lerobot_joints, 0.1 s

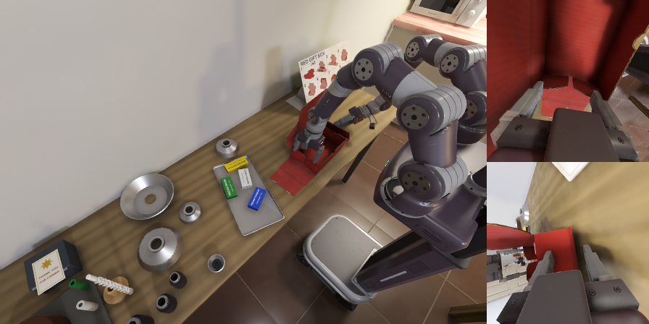R joints 30 63 26 92 -87 -56 66, 449 -203 44, 45 69 -56, 4 -65 -76, 59. L joints -13 36 32 94 -1 18 -70, 422 105 85, 0 1 -100, -100 -9 0, 93. Torso joints 776. Base. Camera 128 723 844, 46 -40 -79, -66 -75 -1
{"right_j1.pos": 30.1, "right_j2.pos": 62.8, "right_j3.pos": 25.7, "right_j4.pos": 92.0, "right_j5.pos": -86.6, "right_j6.pos": -55.8, "right_j7.pos": 66.4, "right_grip.pos": 63, "left_j1.pos": -13.2, "left_j2.pos": 36.2, "left_j3.pos": 31.9, "left_j4.pos": 93.5, "left_j5.pos": -1.4, "left_j6.pos": 18.3, "left_j7.pos": -70.2, "left_grip.pos": 99, "t1.pos": 775.7, "forward.pos": 0.0, "left.pos": 0.0, "turn_left.pos": 0.0}

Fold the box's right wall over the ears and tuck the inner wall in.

{"right_j1.pos": 30.1, "right_j2.pos": 62.9, "right_j3.pos": 25.5, "right_j4.pos": 91.9, "right_j5.pos": -86.8, "right_j6.pos": -55.7, "right_j7.pos": 66.8, "right_grip.pos": 63, "left_j1.pos": -12.8, "left_j2.pos": 38.4, "left_j3.pos": 31.6, "left_j4.pos": 91.8, "left_j5.pos": 0.3, "left_j6.pos": 19.7, "left_j7.pos": -72.2, "left_grip.pos": 99, "t1.pos": 774.7, "forward.pos": 0.0, "left.pos": 0.0, "turn_left.pos": 0.0}
